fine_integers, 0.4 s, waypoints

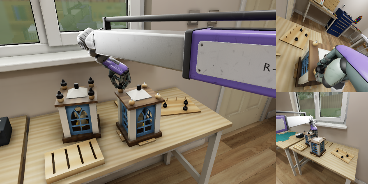R 771 185 228, 6 -3 -100, -46 -89 0, 17, tips 15 30 122, 23 62 123, 6 63 122, -8 29 65, -17 31 57. Base. Camera 84 392 550, 82 -35 -44, -39 -92 1
77085,18512,22781,30367,-7333,978,1720,1458,3018,12184,2348,6171,12270,585,6306,12239,-785,2858,6505,-1705,3064,5715,0,0,0

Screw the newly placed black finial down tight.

77060,18571,22842,30715,-5766,1040,1929,1448,2914,12187,2350,6278,12271,587,6418,12245,-783,2857,6500,-1648,3084,5792,6,13,1
